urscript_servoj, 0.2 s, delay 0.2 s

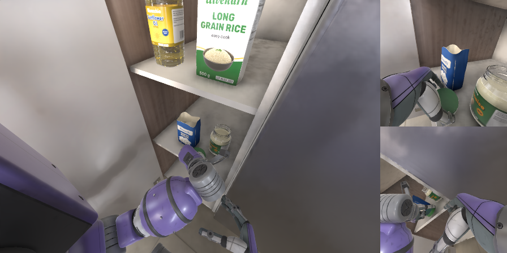R joints 36 47 -60 129 -48 -24 163, 352 34 63, 11 98 -17, 96 -15 -25, 96, tips 15 -12 123, 21 106 124, 4 106 125, -13 107 122. L joints 41 10 -30 122 -45 -100 113, 507 190 39, 58 2 -81, -8 -99 -8, 45, tips 15 -5 124, 16 -85 125, 6 -45 63, -10 -43 56. Torso joints 138. Camera 238 45 508, 59 39 -71, 55 -83 0
servoj([0.6274, 0.8200, -1.0544, 2.2601, -0.8446, -0.4171, 2.8406]) # right
rq_move(0) # right
set_thumb([0.015, -0.012, 0.123]) # right
set_index([0.021, 0.106, 0.124]) # right
set_middle([0.004, 0.106, 0.125]) # right
set_ring([-0.013, 0.107, 0.122]) # right
servoj([0.7218, 0.1789, -0.5156, 2.1273, -0.7847, -1.7465, 1.9710]) # left
rq_move(136) # left
set_thumb([0.015, -0.005, 0.124]) # left
set_index([0.016, -0.085, 0.125]) # left
set_middle([0.006, -0.045, 0.063]) # left
set_ring([-0.010, -0.043, 0.056]) # left
set_torso([0.138])

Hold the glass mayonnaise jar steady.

servoj([0.7964, 0.5243, -1.2189, 2.2248, -0.6435, -0.8452, 2.6054]) # right
servoj([0.7929, 0.2254, -0.5247, 2.3517, -0.6978, -1.8487, 1.5048]) # left
rq_move(175) # left
set_thumb([0.017, -0.023, 0.124]) # left
set_index([0.016, -0.067, 0.124]) # left
